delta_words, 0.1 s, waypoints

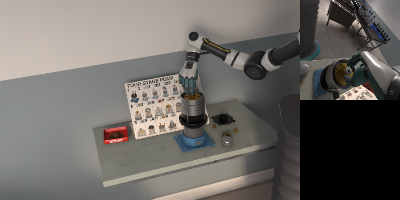R 145 598 1339, 0 100 0, -44 0 -90, 31, tips 15 24 124, 24 70 126, 6 69 125, -10 40 66, -21 39 60. Base. Camera 880, -4 43 90, 100 9 0

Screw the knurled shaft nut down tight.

R right 0 tipaway 0 close 11t500505500i500494500m500495500l500500499 B500500500
